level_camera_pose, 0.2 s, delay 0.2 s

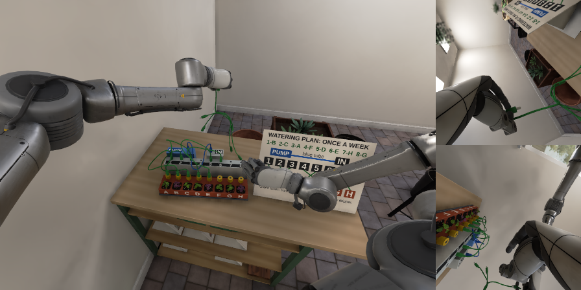R 114 473 428, -35 21 91, -93 -23 -30, 15, tips 15 29 134, 16 73 136, 7 47 80, -11 43 71. L 1 315 710, -12 50 86, -99 0 -13, 0, tips 18 -40 122, 19 -61 123, 7 -49 68, -11 -46 60. Base. Head -19 42. Camera 715, 0 67 74, 100 0 0
R528618357465521591407477470015t500500500i500500500m500500500r500500500 L500579428488550586401500487000t500500500i500500500m500500500r500500500 B500500500 E500500

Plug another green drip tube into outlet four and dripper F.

Rt500499500 L492587428488550586401500487000t503472483i505524486m500500499 E501500
